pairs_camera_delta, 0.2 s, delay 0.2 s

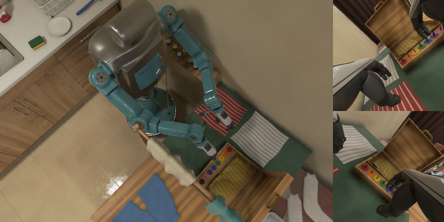R 232 228 1317, 3 33 95, 72 65 -25, 52, tips 15 13 124, 21 81 125, 4 81 125. L 332 83 1366, 12 40 91, -76 -56 34, 55, tips 15 -12 124, 21 -81 125, 4 -82 125. Base. Camera 2226, -6 -35 -94

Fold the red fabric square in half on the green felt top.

R: position x=-1 y=+0 z=+0 rotation rx=+0.0 ry=+0.1 rz=+0.0 grip=+1 thumb thumb_x=+0 thumb_y=+0 thumb_z=+0 index index_x=+0 index_y=+0 index_z=+0 middle middle_x=+0 middle_y=+0 middle_z=+0 | L: position x=-1 y=+0 z=+0 rotation rx=+0.0 ry=+0.1 rz=+0.0 thumb thumb_x=+0 thumb_y=+0 thumb_z=+0 index index_x=+0 index_y=+0 index_z=+0 middle middle_x=+0 middle_y=+0 middle_z=+0 | base forward=-20 left=-75 turn_left=+11.4
